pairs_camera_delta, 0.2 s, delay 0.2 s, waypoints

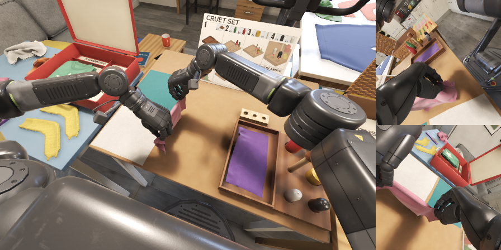R -33 -109 640, 1 55 84, -93 -30 21, 0, tips 15 44 122, 20 57 125, 4 53 125, -12 50 121, -28 53 109. L -97 35 555, 1 55 84, -93 -30 21, 0, tips 16 -45 122, 21 -58 126, 4 -54 124, -13 -51 122, -28 -53 110. Base. Head 20 54. Camera 607, -1 -55 -84

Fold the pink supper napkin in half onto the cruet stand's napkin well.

R: position x=+21 y=+20 z=+15 rotation rx=+0.0 ry=+0.2 rz=-0.1 thumb thumb_x=+1 thumb_y=+12 thumb_z=-5 index index_x=+0 index_y=-10 index_z=-4 middle middle_x=+0 middle_y=-4 middle_z=-2 ring ring_x=+0 ring_y=+1 ring_z=+1 little little_x=+0 little_y=+0 little_z=+0 | L: position x=+18 y=+17 z=+13 rotation rx=+0.2 ry=-0.2 rz=+0.1 thumb thumb_x=+1 thumb_y=-11 thumb_z=-5 index index_x=-1 index_y=+12 index_z=-4 middle middle_x=+1 middle_y=+1 middle_z=+0 ring ring_x=+0 ring_y=-1 ring_z=+0 little little_x=+0 little_y=-1 little_z=+0 | base forward=+0 left=+0 turn_left=+0.1 | head pan=-0.1 tilt=+0.0
